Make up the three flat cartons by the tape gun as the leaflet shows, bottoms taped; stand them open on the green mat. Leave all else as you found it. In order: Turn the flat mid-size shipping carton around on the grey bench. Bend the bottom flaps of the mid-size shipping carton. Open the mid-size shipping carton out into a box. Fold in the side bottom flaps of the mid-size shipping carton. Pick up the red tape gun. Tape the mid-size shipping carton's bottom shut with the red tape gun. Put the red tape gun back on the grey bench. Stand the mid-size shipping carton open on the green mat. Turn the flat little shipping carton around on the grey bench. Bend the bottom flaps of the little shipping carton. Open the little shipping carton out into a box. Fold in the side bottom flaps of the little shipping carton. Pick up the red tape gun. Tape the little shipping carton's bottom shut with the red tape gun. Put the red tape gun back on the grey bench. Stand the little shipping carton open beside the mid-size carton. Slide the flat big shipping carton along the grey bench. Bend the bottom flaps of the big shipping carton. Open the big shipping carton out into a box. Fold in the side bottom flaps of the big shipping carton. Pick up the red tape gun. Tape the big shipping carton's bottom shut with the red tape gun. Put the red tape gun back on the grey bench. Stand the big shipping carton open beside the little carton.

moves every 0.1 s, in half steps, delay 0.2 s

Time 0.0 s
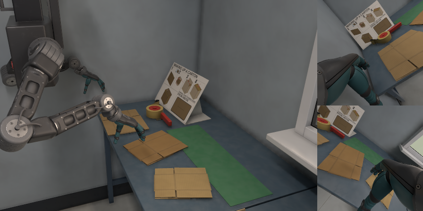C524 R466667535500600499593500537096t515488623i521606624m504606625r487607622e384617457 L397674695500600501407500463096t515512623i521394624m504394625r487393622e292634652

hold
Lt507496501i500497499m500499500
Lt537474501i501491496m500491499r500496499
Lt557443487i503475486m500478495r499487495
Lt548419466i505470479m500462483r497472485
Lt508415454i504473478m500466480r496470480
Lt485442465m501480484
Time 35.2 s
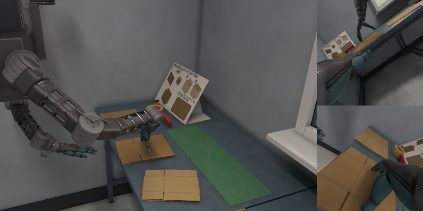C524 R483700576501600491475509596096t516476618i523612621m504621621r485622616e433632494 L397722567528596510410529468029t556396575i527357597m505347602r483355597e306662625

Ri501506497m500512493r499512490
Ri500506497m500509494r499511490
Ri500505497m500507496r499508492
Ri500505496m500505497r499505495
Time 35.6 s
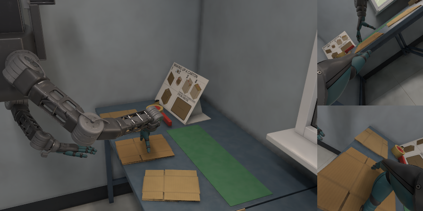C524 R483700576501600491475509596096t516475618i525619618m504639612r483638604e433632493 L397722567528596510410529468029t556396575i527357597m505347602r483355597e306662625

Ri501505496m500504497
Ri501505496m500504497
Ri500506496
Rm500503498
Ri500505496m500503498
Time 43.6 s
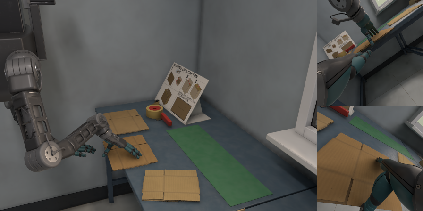C524 R449710564493600500600507504096t516475618i527646593m504657597r483645597e395652478 L395722569528596510410530468029t556396575i527357597m505347602r483355597e304661627

Ri500497503m497489512r500501498
Ri500497504m502489512r500499501
R498500498500500500500m506489512r501498503
Rm508489512
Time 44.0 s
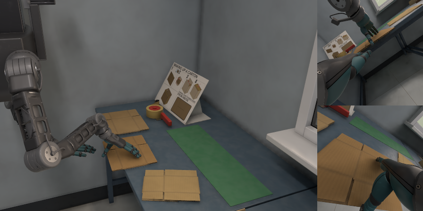C524 R449710564493600500600507504096t516476618i527645595m500656599r482647594e394652478 L395722569528596510410530468029t556396575i527357597m505347602r483355597e304661627

Rm509490510
Rm509492507
R494506503m506494505
Rm502496503
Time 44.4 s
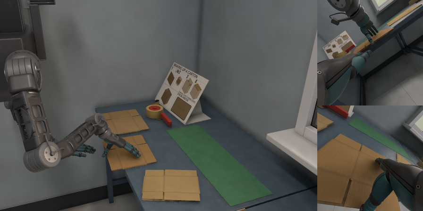C524 R449709563495600499600505504096t516475618i527643597m507652604r483645597e394652477 L395722569528596510410530468029t556396575i527357597m505347602r483355597e304661627

Rm498498502
R492510503501500510500m494499501
R486516503501502514500m491499502
R486516501501502514500m491496506
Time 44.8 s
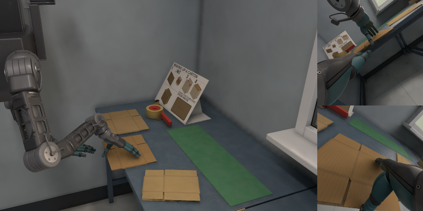C524 R449709564495600500600506504096t516475618i527643597m507653601r483645597e394652478 L395722569528596510410530468029t556396575i527357597m505347602r483355597e304661627

Rm492495506
Rm494489512r500498502
Ri501498501m497494507r500497503
Ri502499501m500498503
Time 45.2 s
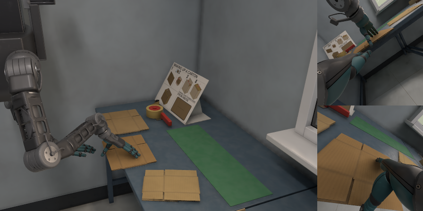C524 R448710565492600501600508503096t516475618i526645596m502657597r482646596e394653478 L395722569528596510410530468029t556396575i527357597m505347602r483355597e304661627

R495520493499502510500i502499501m502502498r500500501 L504504502500500496500
R497526494500502504500m504504494 L511512507503500490500
R498530496500502500500i500497503m505503496r499499502 L519518510505500486500
R500532498500502498500i498495506m505502497r498497503 L523518510505502484500
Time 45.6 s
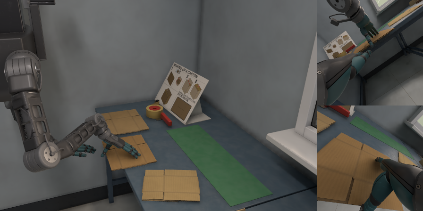C524 R448711565493600500600507503096t516475618i528645595m503659595r483646596e394653478 L396723570530595510410531468029t556396575i527357597m505347602r483355597e304661627

R500532498498502498500i496493508m503499501r497500500 L523516512505502484500
R500532498498502500500i495494508m499496507r497500499 L523516514505500486500
R498530498500500504500t501501500m496493510r497499501 L525512512505500490500
Rt502502501i497492510m494490513r499502497 L531506511
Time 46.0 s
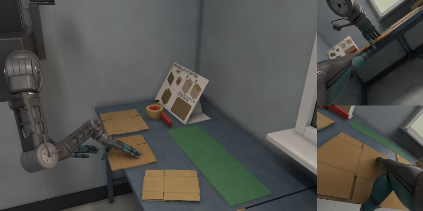C524 R448714565503600501600497503096t515475618i527647593m508661592r481649593e391654478 L401727572540591514414542471029t556396575i527357597m505347602r483355597e309663628

R501524494t504505502i500491511m493490513r501504494 L533500511500500498500
Rt505508504i502492510m493490513r504504494 L531498513
Rt505510504i505493508r504501499 L527496510
L527492508
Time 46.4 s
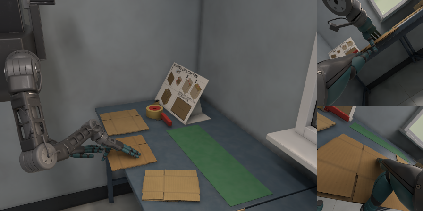C524 R448715566507600502600493504096t516472616i524647593m504660593r480651590e390654478 L407728575543589515416546471029t556396575i527357597m505347602r483355597e313664628

R501522494 L527490510
R498520496 L527488510m500498497
R500514496496504518500 L523488510m500496496
R504506498496504524500 L521486508500502500500i501500500m501496496
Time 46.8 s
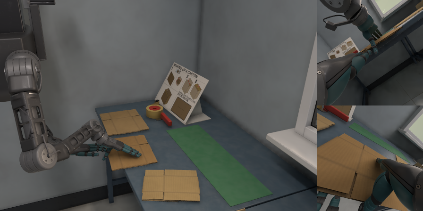C524 R449714565507600502600493503096t521474616i525646594m503659595r484651589e390654478 L413727577543589515416546471028t556396575i527357597m504350605r483355597e315665629

R508502501498502526500 L523488508i501499500m502495495
R512500503498502524500 L523490508m502495495
R516502503498502522500 L523492508500504498500i500499498
R517504508498502520500t503494498i502504495m507500500r499496505 L521494512m503496495
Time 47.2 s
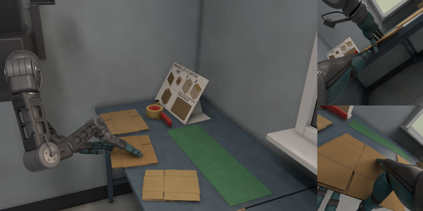C524 R451712566500600501600500502096t521477618i526645595m501658596r484651589e393654480 L417725579543589515416545471028t556396575i527357598m503348604r483355597e317665629

R517506508500502518500t503492497i503504495m511502497 L521494514502504500500i500500499m503496495
R515506507501502516500t503492496i504504495m512503495r499496506 L519494512i500500499m502496494
R512502505499500514500t493500500i503503495m511501498r499496505 L511496513500508502500i500500499m501497495
R506502503t492503502i501503495m504498503r498492509 L501498514499514506500i500498497m501496494
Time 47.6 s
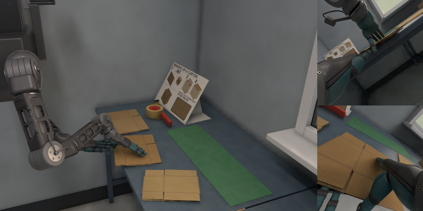C524 R455711567494600501600506500096t524472616i528648592m506660593r483648593e396655483 L422723581543589514415545473028t556396575i526359601m505347602r483355597e319666631

R502502502t494505503i499503495m495495508r498492509 L495498516499518510500i500497496m501496494
R498502500i498499501m488492512r499490510 L491498513499518510500i500497496m501495493
R496502498t499498499i498497504m489491512r501489511 L491498513499518510500i500497496
R494502497m489492510r503490510 L491498513497516512500i500497495m501495493
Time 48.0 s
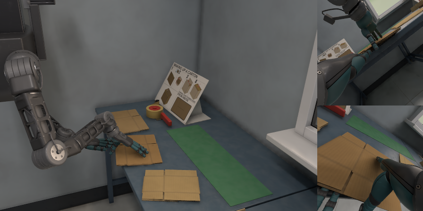C524 R457710568491600500600509500096t517478619i529650589m510659594r481646596e398655485 L422723584540591509410541482028t556396575i527359600m505347603r483355597e318665636

R492502497m489493507r504493507 L491498513497516512500i500497495m500496493
R492498497m492496504r505497504 L491500513499516510500i500497495m500496493
R492486495501502508500m498502497r505501500e509494493 L493504509499512508500i500498495m500496493
R493474493501502508500m506505494r503505495e513490491 L493508505i500498495m500497493r500501501
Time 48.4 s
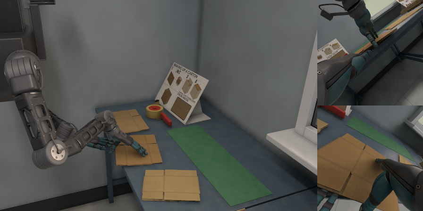C524 R457708568491600500600509501096t516476619i527644596m498654601r483640602e398655485 L421722586533594503406534492030t556396575i527357597m505346601r483355597e316665643

R490470475500502500500m511505494r500507492 L496508502i500498494m499497493r500501502
R482478452497502488500m507503496r497503496 L498508500500500502500i500500499m499497492r499501502
R462498432500498474500m502499501 Li500502504m499499498r499501502
R443512423505492466500m499499502r498499501 Li500503506m500503505r499503504
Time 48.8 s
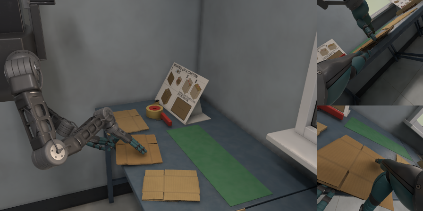C524 R455703565491600500600509500096t516476618i527644596m505658597r485646596e399653482 L420723588532595502405532496033t556396575i527354591m505342594r483353595e316664647

R426520429511482465500 Lm500504508r499504505
R417522444517472465500m499501499 Li500504505r499505506
R413524458521464470500m499499502e459416416 Li500502503
R415526464522460474500e474422435 Li500502503m500502503
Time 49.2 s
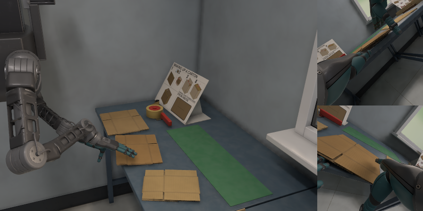C524 R444705550515599505598485508096t516476618i527644596m505656599r483645597e388643463 L420723587532595502405532496032t556396575i527355594m504343597r482353595e316664647

R427532461518458478500m500499501e484432452 Li500503504m500503505
R440538452512456479500m500499501e495442465 Lm500504506
R465542437499456484500m500499501 Lm500505506
R491546421485460489500m500499501 Lm500505506r500504504
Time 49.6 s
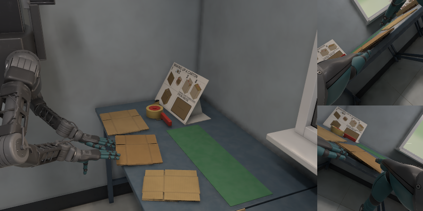C524 R428711543529592525587464533096t516476618i527644596m504655601r483645597e381627448 L420722587533595502406533496032t556396575i527355595m504344599r482354596e316664647

R506534434485474493500 Lm500507508
R505516468492488497500 Lm500508508r501504504
Li501502502m500504503
Lm500503502
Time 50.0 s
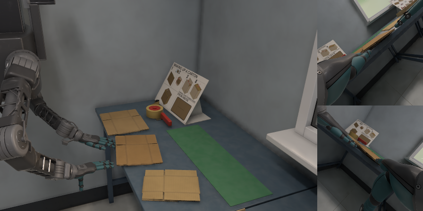C524 R426719529530592525574461555096t516476618i527644596m504654602r483645597e384617444 L420722587534594502406534496030t556396575i526357597m504346602r482356598e316664647

Lm500503501
L490508497r500502502
L482500494m500505504
L471496489m500503502e490498505
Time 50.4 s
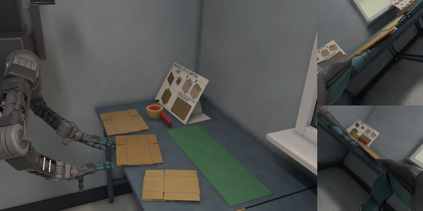C524 R426719529530592525573461556096t516476618i527644596m504654602r483645597e385617444 L420722587534594502406534496030t556396575i527357597m504346601r482356598e316664647

L463496485i499500500m500501501
R504496504 L461498485i500499498
R513490509500502500500 L460498480m500501502r500499499
R530478521498514500500 L464498481500498502500i500499499m500499500r500497498
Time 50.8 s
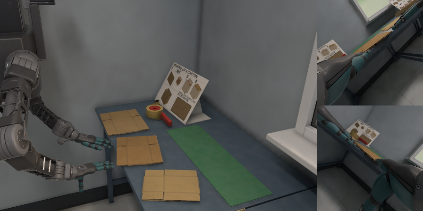C524 R426719530530592525573461556096t516476618i527644596m504654602r483645597e385617444 L414721585532595502405532496028t556396575i527358598m504348602r482358600e314664647

R543466532496534500500 L471500483500494502500
R552456543494548499500 L479502486500492500500r500499499
R560448551494552501500 L481504486500490502500r500499498
R563444556495550506500 L485502485500490502500
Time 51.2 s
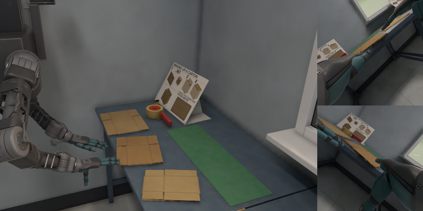C524 R433713534533592518582462543096t516476618i527644596m504654602r483645597e384619445 L407721581531595503405531494029t556396575i527357597m504347602r482355598e309663645

R563442558499550510500e500588562 L487500483500490502500r500498497
R559444561502546518500 L485502483500490502500r500498497
R554446567506542525500 L483504484500490502500
R554454569511534531500 L481504482500490502500
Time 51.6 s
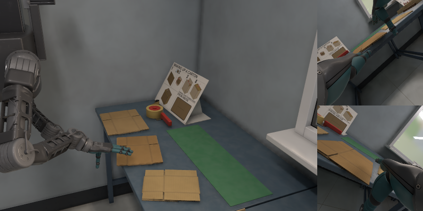C524 R446701545532595504594468510096t516476618i527644596m504654602r483645597e382635454 L404721578529596504405529486029t556396575i527357597m504347602r483357600e307663640

R554468573515524539500 L480504480500488502500r500497497
R556486573511504539500e563538586 L480504476500486502500
R556504573505482535500 L480502476500484502500r500497496
R558524569496468526500 L480504476500486502500
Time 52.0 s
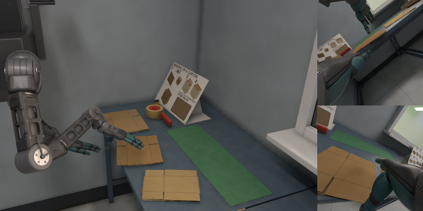C524 R457693560508599508599493488096t516476618i527644596m504654602r483645597e388652474 L400722574527596507406528479029t556396575i527357597m504347602r483356599e305662634

R556538567485460513500 L478504476500486502500r500500499
R540534550484468503500 L483502484500490502500r500501501
R518518522492484499500
L498502498
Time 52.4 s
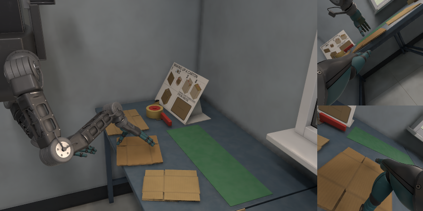C524 R468699575491600501599509511096t516476618i527644596m504654602r483645597e403654489 L395723570525596509409527469029t556396575i527357597m504347602r483355597e304661627

hold
R500500500 L500500500
hold
hold
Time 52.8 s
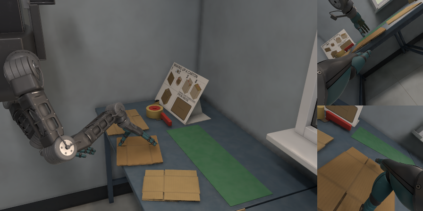C524 R469700576491600499599509514096t516476618i527644596m504654602r483645597e406654492 L395723569525596509409527468029t556396575i527357597m504347602r483355598e303661625

R500502500 L504500500
hold
hold
hold
hold
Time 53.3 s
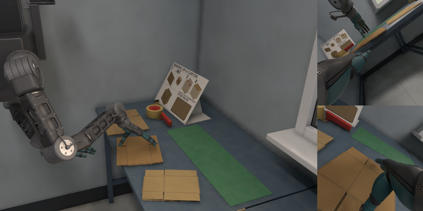C524 R469700576491600499599509514096t516476618i527644596m504654602r483645597e406654492 L395723569525596509409527468029t556396575i527357597m504347602r483355598e304661625

R504522500500504500500
R506542503500506500500
R502544502500504502500
R500534500
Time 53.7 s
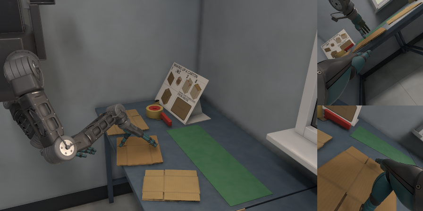C524 R469704576491600499599509513096t516476618i527645596m504654602r483645597e405655493 L395723569525596509409527468029t556396575i527357597m504347602r483355598e304661625

R496524496500494500500
R488518495500488502500m500499501
R477518490498478502500t498503501m501497503
R465518485498470500500t496505502m503496505
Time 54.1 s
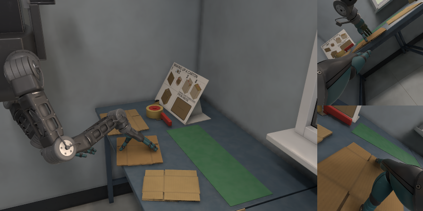C524 R470709576490600499599510514096t518474617i527645596m503655600r483645597e404656494 L395723569525596509409527468029t556396575i527357597m504347602r483355598e304661625

R456518480498474502500t494506502m504494507e492486453
R450518477500480502500t500506503m505492509
R442518477t504506503m504490510
R438518474
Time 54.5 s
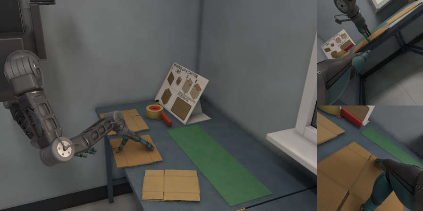C524 R465709574491600497595510530096t516475617i527645596m505655599r483645597e404653488 L396723569525596509409527468029t556396575i527357597m504347602r483355598e304661625

R453518482
Rt495502501m495498503
Rt498500500m491496505
Rt502497499m489493508
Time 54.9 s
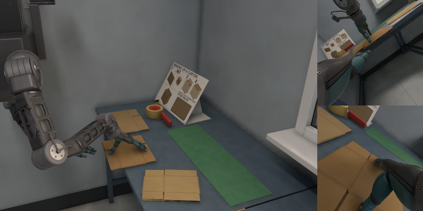C524 R457709571492600498594509533096t520475617i527645596m508655599r483645597e400652481 L395723569525596509409527468029t556396575i527357597m504347602r483355598e304661625

R491516493t503496498m489491510 L498500500
R495518493498502500500t504499499m491489512 L506506503501500494500
R497524494500502498500t502503501m494489511r500499500 L513512509503502486500
R497528494500502498500 L517514512506502482500
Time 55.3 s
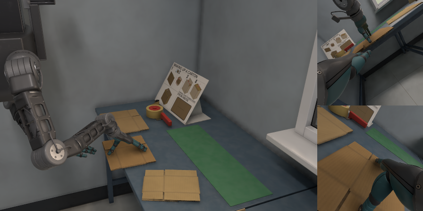C524 R456709571492600498594508534096t520471616i527645596m501657598r483645597e399652481 L396723569525596509409527468029t556396575i527357597m504347602r483355598e304661625

R495534493500504498500t488509505m506499501 L517516512506500482500
R497536494500504498500t489512506m510497503 L517516512506500482500
R499538494500502498500t489516507m511494506 L515514511505502484500
R499534494498500498500t487520508i500503496m511490511r499497504 L511508507503502490500
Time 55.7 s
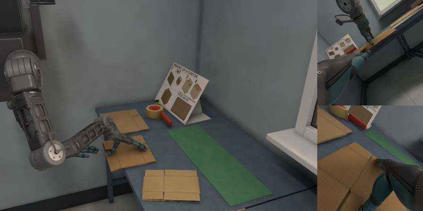C524 R457711572497600500594503533096t518470614i527645596m502656598r483645597e398652480 L400726572537592513413539470029t556396575i527357597m504347602r483355598e307662627

R495532492t490524511i500504495m509490511r498496505
Ri500504495m506491510
hold
hold
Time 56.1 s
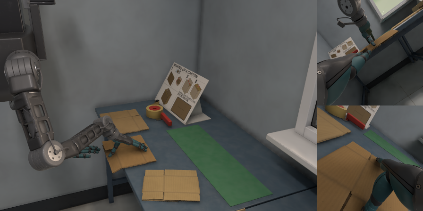C524 R457712572499600500595501531096t513468613i527648592m509657597r483646596e397653481 L402727573543589514415545472029t556396575i527357597m504347602r483355598e310663629

L498500500
L496500500
L496502500
L496502500500498500500
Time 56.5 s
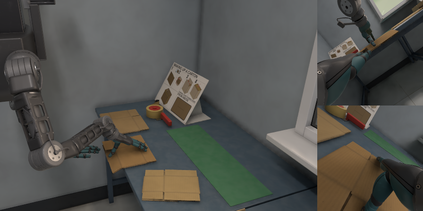C524 R457712572499600500595501531096t513469613i527649589m509657597r483646596e397653481 L402727573543589514415545471029t556396575i527357597m504347602r483355598e310663629

hold
hold
L514498503
L529498509
